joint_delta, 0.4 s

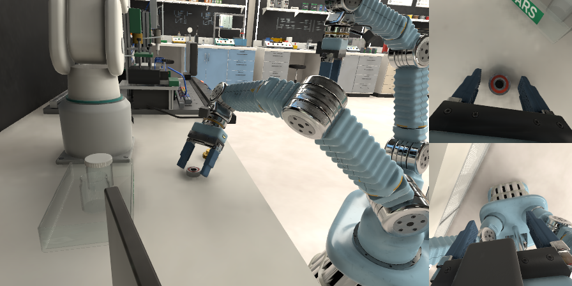R joints -68 21 -13 68 -7 107 53, 307 59 248, 0 0 -100, 0 -100 0, 94. L joints 31 33 50 91 -80 98 -60, 540 389 21, 0 64 -77, 100 0 0, 70. Torso joints 219. Camera 100 955 359, 52 -78 -35, -82 -57 5

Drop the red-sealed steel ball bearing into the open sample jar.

L503498501500503496499446
